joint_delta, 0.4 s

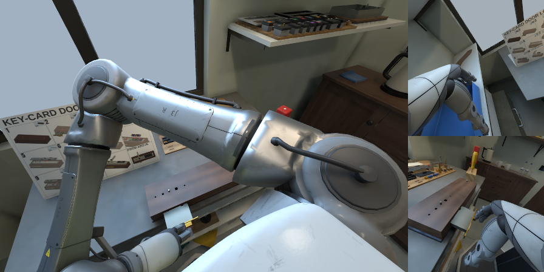R joints 100 1 -104 116 -77 91 62, 266 -32 59, 30 -9 -95, -28 -96 0, 91, tips 10 -3 133, 26 104 136, 7 105 136, -11 43 71. L joints -16 86 59 129 95 -95 33, 405 514 386, 0 0 -100, -100 0 0, 104, tips 9 10 133, 25 -112 135, 7 -113 135, -11 -113 131. Torso joints 641. Base. Head -39 46. Camera 116 -47 581, 54 -44 -72, -63 -78 0

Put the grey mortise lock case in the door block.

R468484492477468519512501t500500500i500500500m500500500r500500500 L501501500499501500500500 T499 B500500500
